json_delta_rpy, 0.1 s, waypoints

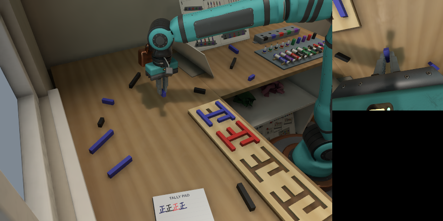R 616 437 87, 1 0 -100, 30 95 0, 13. Base. Camera 92 987 644, 51 -56 -66, -74 -67 -1

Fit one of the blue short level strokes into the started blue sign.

{"arm": {"position": {"x": -42.6, "y": -23.1, "z": 0.0}, "rotation": {"roll": 0.1, "pitch": 0.2, "yaw": 2.8}, "grip": 0.00}, "base": {"forward": 0.4, "left": -1.0, "turn_left": 0.1}}
